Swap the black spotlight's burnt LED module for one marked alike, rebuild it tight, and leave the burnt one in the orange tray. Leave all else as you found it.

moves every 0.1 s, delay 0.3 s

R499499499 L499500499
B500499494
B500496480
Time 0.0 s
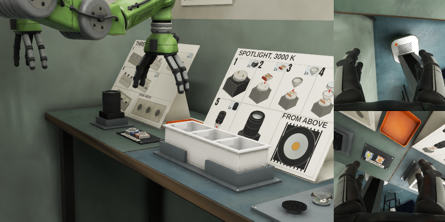C511 R495541577500600505588503452126t518426647i518574647m482574647r482426647e452495512 L395529601504600499557497418126t518574647i518426647m482426647r482574647e353493541

R500500499 L500499499 B500493461
B500491446
B499489439
B499489439
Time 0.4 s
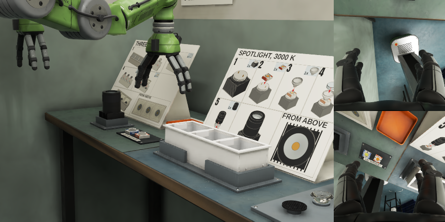C511 R499541571500600505585502447126t518426647i518574647m482574647r482426647e454495508 L400530600504600499553497415126t518574647i518426647m482426647r482574647e356494542

B499491448
B500494463
B500497483
hold
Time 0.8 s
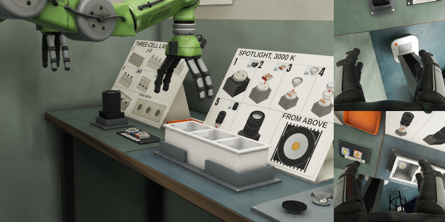C511 R511541550501600505576503435126t518426647i518574647m482574647r482426647e456495496 L418529593503600499540498408126t518574647i518426647m482426647r482574647e364493543

hold
hold
hold
hold
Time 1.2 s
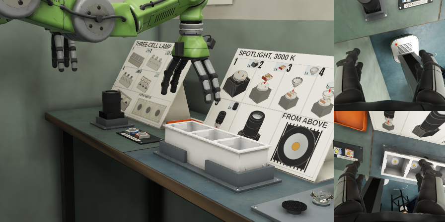C511 R514541544501600505573503432126t518426647i518574647m482574647r482426647e457495491 L423529591503600498535497406126t518574647i518426647m482426647r482574647e368493543

L504500502502504499500t500497500i500503500m500503500r500497500
L508501507504508499500t500492500i500509500m500509500r500491500
L512502512506511498500t500488500i500512500m500512500r500488500
L515504514508513497500t500489500i500511500m500511500r500489500
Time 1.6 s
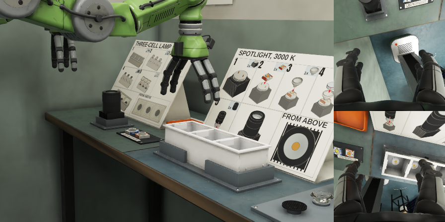C511 R514541543501600505573503432126t518426647i518574647m482574647r482426647e457495491 L423529592504600499534498406126t518573647i518427647m482427647r482573647e368494544

L516504515509515497500t500492500i500511500m500511500r500489500
L517503515509516497500t500494500i500511500m500511500r500489500
L517503515509516497500t500495500i500511500m500511500r500489500
L517503516509516497500t500495500i500511500m500511500r500489500e508515507
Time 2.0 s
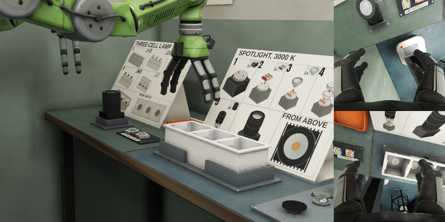C511 R514541544501600505573503432126t518426647i518574647m482574647r482426647e457495491 L429531597507600507519505402106t518561647i518439647m482439647r482561647e370499546

L517504516509516497500t500493500i500511500m500511500r500489500
L516504516509516497500t500492500i500510500m500510500r500490500
L517504516509516496500t500491500i500505500m500505500r500495500
L517504516509516496500t500491500i500504500m500504500r500496500
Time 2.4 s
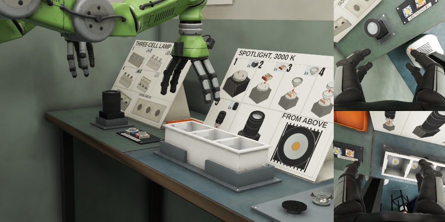C511 R514541544501600505573503432126t518426647i518574647m482574647r482426647e457495491 L437533605514597518494519402084t518553647i518453647m482453647r482547647e375507551

L517503516509516497500t500496500i500501500m500501500r500499500
L516503515509516497500t500494500i500516498m500516498r500484498
L515503515508516497500t500499500i500501500m500501500r500499500
L514504514508515497500t500495499i500506499m500506499r500494499
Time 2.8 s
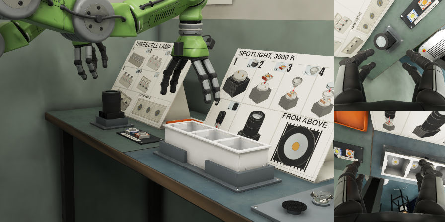C511 R514541544501600505573503432126t518426647i518574647m482574647r482426647e457495491 L444535612523594525473531409068t518543647i518459647m482459647r482541647e379513553

L512502512507512497500t500499500i500493501m500493501r500507501
L509501508505509498500
L504501504
L501500501501501499500i500498500m500498500r500502500
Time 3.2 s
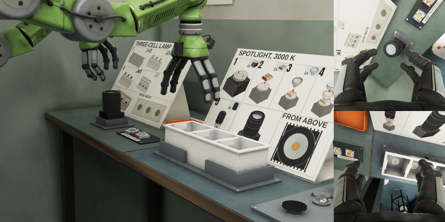C511 R514541544501600505573503432126t518426647i518574647m482574647r482426647e456495491 L451536618532590529456541420058t518539646i518465646m482465646r482535646e380517555

L499500499501500499500
hold
hold
hold
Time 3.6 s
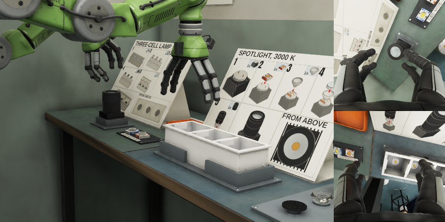C511 R514541544501600505573503432126t518426647i518574647m482574647r482426647e456495491 L452536619534589530454544423063t518540647i518461647m482461647r482539647e381517555

hold
L499499499
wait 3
L499501499499503502500t500497499i500503499m500503499r500497499
L500503500498507505500t500494499i500509499m500509499r500491499
L501505502497511507500t500498500i500503500m500503500r500497500
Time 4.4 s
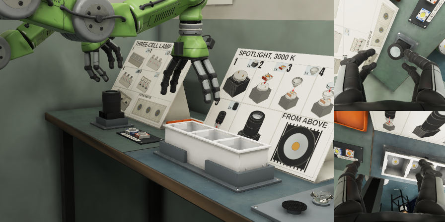C511 R514541544501600505573503432126t518426647i518574647m482574647r482426647e457495491 L452536619534589530454544423063t518540647i518461647m482461647r482539647e380518555

L501506502497513508500t500501500i500498500m500498500r500502500
L501507502496514509500
L501508502496515510500i500497500m500497500r500503500
L502507502496515510500
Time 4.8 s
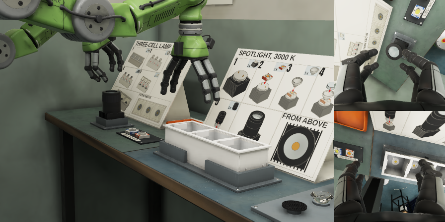C511 R514541544501600505573503432126t518426647i518574647m482574647r482426647e457495491 L452538620530593523440537429056t518537646i518465646m482465646r482535646e384516559

L502507501496515510500
L502507501496515510500
L501508502496515510500
L501508502496515510500
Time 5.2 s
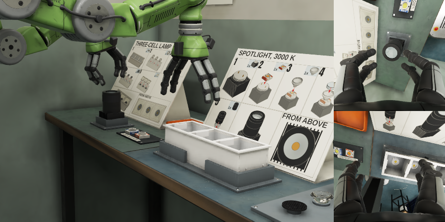C511 R514541544501600505573503432126t518426647i518574647m482574647r482426647e456495491 L453542620520597512422523442060t518538646i518462646m482462646r482538646e390513564

L502508501496515509500
L502507501497515509500
L501508501497515508500
L501510500498516505500
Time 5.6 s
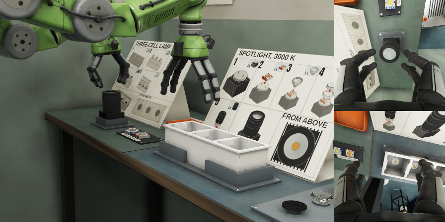C511 R514541544501600505573503432126t518426647i518574647m482574647r482426647e456495491 L454546621508600503409508459060t518538646i518462646m482462646r482538646e396510570

L500512499500517501500
L499512499501518500500
L499511499500518500500
L499511499500517500500
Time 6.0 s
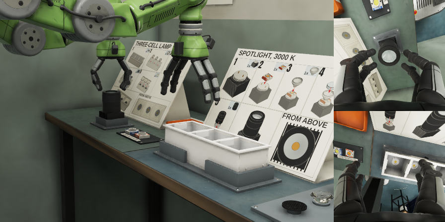C511 R514541544501600505573503432126t518426647i518574647m482574647r482426647e456495491 L454550621500600500402500481060t518538646i518462646m482462646r482538646e399510572

L499510499500515499500
L500508500500512499500
L499505500500510500500
L499503499501515500500
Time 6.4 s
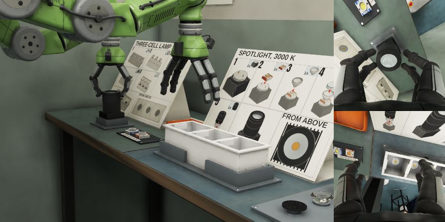C511 R514541544501600505573503432126t518426647i518574647m482574647r482426647e456495491 L454555621500600499400500505060t518538646i518462646m482462646r482538646e399513571

L499500499501524500500
L499499499500537500500
L500499499500544500500
L499500499500541500500
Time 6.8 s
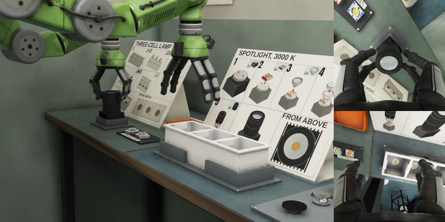C511 R514541544501600505573503432126t518426647i518574647m482574647r482426647e456495491 L454557621500600500404500528060t518538646i518462646m482462646r482538646e398514571

L499499500500532500500
L499499500500518500500
L500499499500507500500
hold
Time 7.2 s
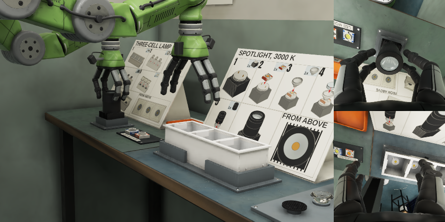C511 R514541544501600505573503432126t518426647i518574647m482574647r482426647e456495491 L454557621500600500433500574060t518538646i518462646m482462646r482538646e399515572

hold
Lt500497500i500503500m500503500r500497500
Lt500495500i500505500m500505500r500495500
hold
Lt500495500i500505500m500505500r500495500
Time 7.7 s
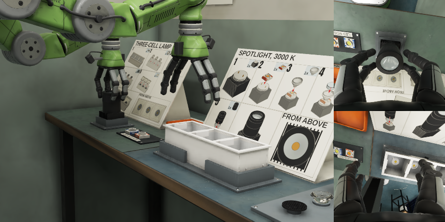C511 R514541544501600505573503432126t518426647i518574647m482574647r482426647e456495491 L454556621500600500438500578060t518538646i518462646m482462646r482538646e399516572

Lt500495500i500505500m500505500r500495500
Li500505500m500505500r500495500
Lt500495500i500505500m500500501r500501500
Lt500500501i500501500m500501500r500499500
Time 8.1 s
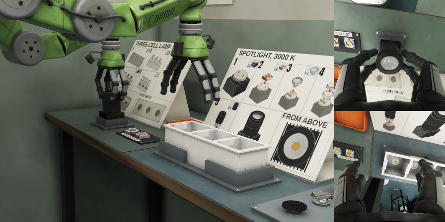C511 R514541544501600505573503432126t518426647i518574647m482574647r482426647e456495491 L454556621500600500438500578050t518533646i518467646m482467646r482533646e399516572

Lt500486496i500520494m500521494r500479494
Lt500472490i500538484m500541483r500459484
L499500499500499500500t500462482i500550472m500551472r500448472
L499499500500495500500t500465483i500548473
L499499500500490500500t499466484r500450473
L499498499500480500500
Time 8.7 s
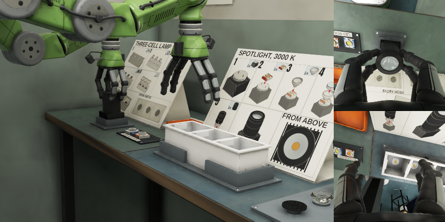C511 R514541544501600505573503432126t518426647i518574647m482574647r482426647e456495491 L454557621500600500438500578040t519528646i518472646m482470646r482530646e399516572

L500498499500469500500m500550473
L500498500500458500500r500451474
L499498500500451500500
L499498500501447500500e499496500
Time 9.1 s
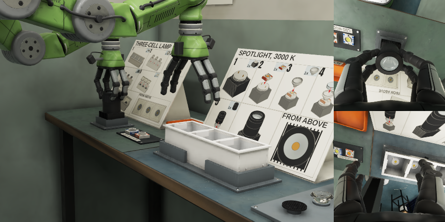C511 R514541544501600505573503432126t518426647i518574647m482574647r482426647e456495491 L454557621500600499427500569038t520527645i518473646m482470646r482530646e399515572

L499499500501447500500
L500499500500447500500
L499499500500448500500
L499499500500448500500
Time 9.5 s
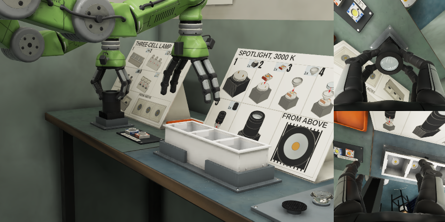C511 R514541544501600505573503432126t518426647i518574647m482574647r482426647e456495491 L454557621500600500400500501038t520527645i518472646m482470646r482530646e398513571

L499499499500447500500e500495500
L499499499500447500500
L499499499500447500500
L498499499500448500500
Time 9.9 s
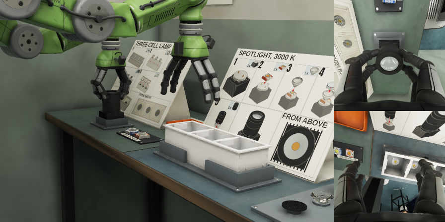C511 R514541544501600505573503432126t518426647i518574647m482574647r482426647e456495491 L454557621500600500425500434038t520527645i518472646m482470646r482530646e398510571

L498498499500448500500e500494500
L498499499500448500500
L499499499500447500500
L499499499500447500500
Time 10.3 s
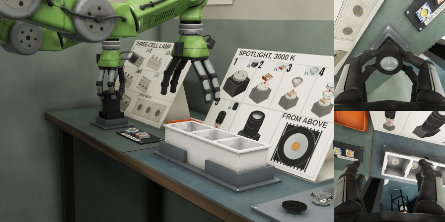C511 R514541544501600505573503432126t518426647i518574647m482574647r482426647e456495491 L454556621500600500490500401038t520527645i518472646m482470646r482530646e397507570

L499499498500449500500e501494500
L499499498500458500500
L499499498500468500500
L499499498500482500500i501548474m501550473r501451473
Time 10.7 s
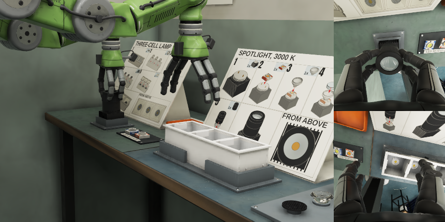C511 R514541544501600505573503432126t518426647i518574647m482574647r482426647e456495491 L454556622500600500553500415038t520527645i518472646m482470646r482530646e397505570

L499499498500493500500
hold
Li501548474m501550473r501451474
Lt499475490i501538483m501540482r501460483
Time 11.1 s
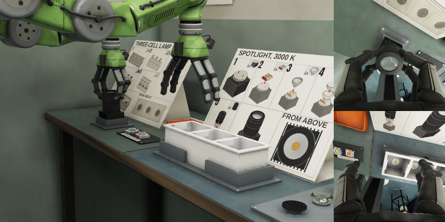C511 R514541544501600505573503432126t518426647i518574647m482574647r482426647e456495491 L454556622500600501586500449038t520527645i518472646m482470646r482530646e397503570

L499499498499502500500t499491498i500514497m500515497r500485497
L499499498499504500500t500501500i500500501m500500501r500500501
L499499499500506500500t500501500i500499500m500499500r500501500
L499500499500510500500t500501500i500499500m500499500r500501500
L499500498500520500500t500501499i500499499m500498499r500501499
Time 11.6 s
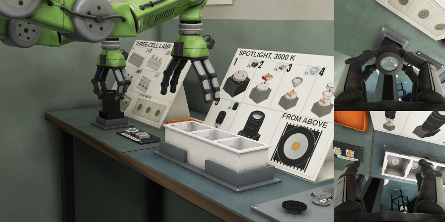C511 R514541544501600505573503432126t518426647i518574647m482574647r482426647e456495491 L454556622500600500586500449039t520527645i518472646m482470646r482530646e397503570

L499500499500531500500t499505500i500494500m500495500r500505500
L499500499500543500500t499509501i500491500m500492500r500507500
L499499499500551500500t498510501i500491500m500495500r500505500
L500498499500555500500t499505501i500496500
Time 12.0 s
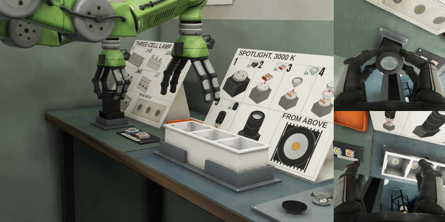C511 R514541544501600505573503432126t518426647i518574647m482574647r482426647e456495491 L454556621500600500573500432046t520530645i518469646m482467647r482533646e397504570

L500499499500556500500
L500500500500556500500t500499500
L500500500500556500500t500499500
L499499500500556500500
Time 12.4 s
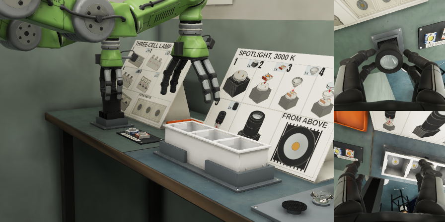C511 R514541544501600505573503432126t518426647i518574647m482574647r482426647e456495491 L454556621500600500520500402063t518540647i518461646m482461647r482538646e397506570

L499499499500556500500
L499499499500556500500
L499499499500556500500
L499500499500555500500
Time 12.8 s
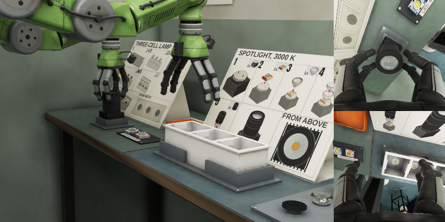C511 R514541544501600505573503432126t518426647i518574647m482574647r482426647e456495491 L454556621500600500436500423062t518539647i518461646m482461646r482538646e397508570

L499500500500556500500
L500499500500556500500
L500499500500556500500
L500499499500556500500
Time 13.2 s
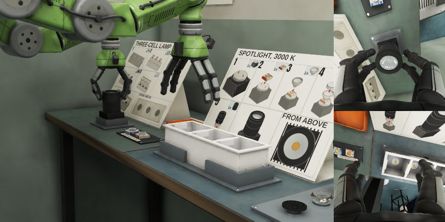C511 R514541544501600505573503432126t518426647i518574647m482574647r482426647e456495491 L454556621500600500400500491061t518539647i518461646m482461646r482538646e398511571

L499499499500556500500
L499500499500555500500
L499499499500556500500
L499499499500556500500
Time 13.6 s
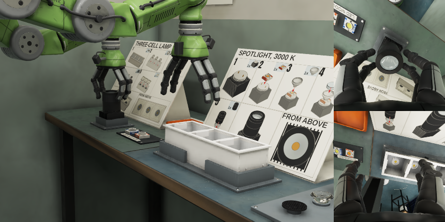C511 R514541544501600505573503432126t518426647i518574647m482574647r482426647e456495491 L454556621500600500424500565061t518539647i518461646m482461646r482538646e398513571

L500499499500556500500
L500499499500556500500
L499500499500556500500
L499499500500556500500
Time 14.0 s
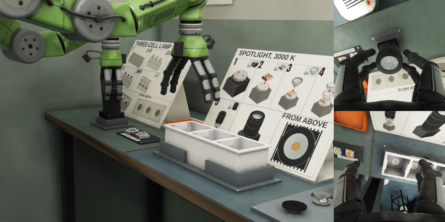C511 R514541544501600505573503432126t518426647i518574647m482574647r482426647e456495491 L454556621500600499492501600061t518539647i518461646m482461646r482538646e399514572

L499500499500555500500
L500499499500556499500
L499499499500554499500
L499499500501545500500
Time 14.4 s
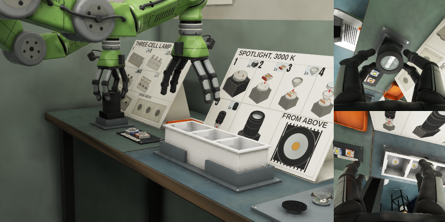C511 R514541544501600505573503432126t518426647i518574647m482574647r482426647e456495491 L454556621499600499558501582061t518539647i518461646m482461646r482538646e399516572

L499500499501533500500
L499499499500518500500
hold
L499499500500501500500
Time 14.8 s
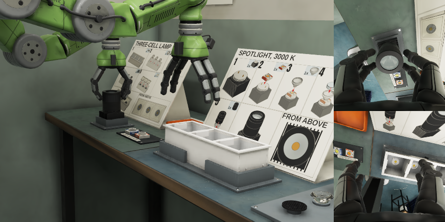C511 R514541544501600505573503432126t518426647i518574647m482574647r482426647e456495491 L454556621499600500599501516061t518539647i518461646m482461646r482538646e400518572

hold
hold
L499499499500498500500t500497500i500503500m500503500r500497500
L499499499500497500500t500495500i500505500m500505500r500495500
L500500499500494500500t500495500
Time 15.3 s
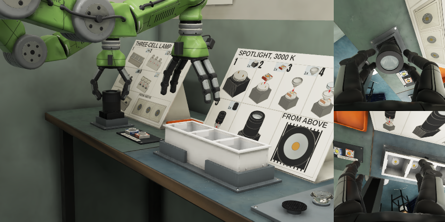C511 R514541544501600505573503432126t518426647i518574647m482574647r482426647e456495491 L454556621500600500600500505061t518539647i518461646m482461646r482538646e400518572

L500500499500490500500t500495500i500505500m500505500r500495500
L500499499500481500500t500495500i500505500m500505500r500495500
L499499499500470500500t500495500i500505500m500505500r500495500
L499499500500458500500t500499500i500505500m500505500r500495500
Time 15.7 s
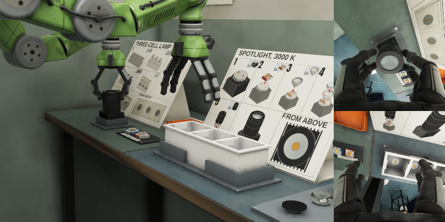C511 R514541544501600505573503432126t518426647i518574647m482574647r482426647e456495491 L454556621499600500599501511053t518534647i518465646m482465647r482534646e400518572

L499499500500450500500t500493498i500508498m500509498r500492498
L499499499500446500500t500478493i500529491m500529490r500471490
L499499499500444500500t500465486i500545479m500546478r500455478
L499499499500444500500t500462483i500549474m500550473r500451473
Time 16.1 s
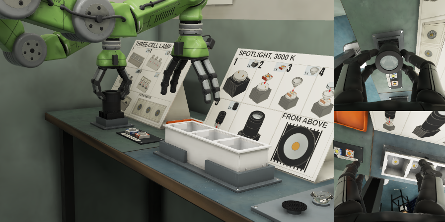C511 R514541544501600505573503432126t518426647i518574647m482574647r482426647e456495491 L454556621500600500583501555047t518532647i518468647m482468647r482531647e399516572

L499498499500444500500
L499498499500445500500m500548474r500452474e500496500
L499498499500445500500t499465484
L499499499500444500500
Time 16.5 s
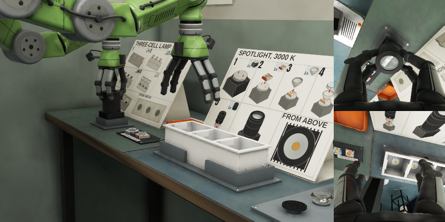C511 R514541544501600505573503432126t518426647i518574647m482574647r482426647e456495491 L454556621500600499520501598041t520528646i518471646m482471646r482528646e399513572

L499499499500444500500
L499498499500445500500
L499498499500445500500
L499499499500445500500
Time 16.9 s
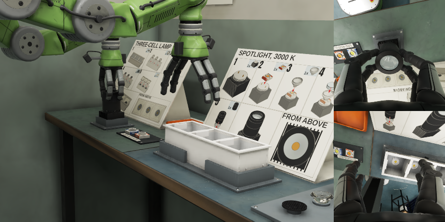C511 R514541544501600505573503432126t518426647i518574647m482574647r482426647e456495491 L454556622500600500444501583041t520528646i518471646m482471646r482528646e398511571

L499499499500445500500e501494501
L499498499500444500500
L499498499500445500500
L499498499500445500500
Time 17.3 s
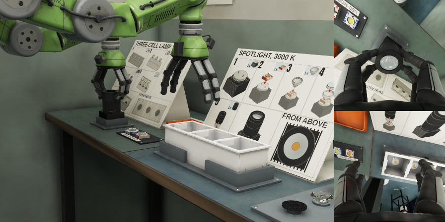C511 R514541544501600505573503432126t518426647i518574647m482574647r482426647e456495491 L454556622501600500402501520041t520528646i518471646m482471646r482528646e397508571

L500498499500445500500
L500498499500444500500e501494501
L500498499500444500500
L499498499500445500500
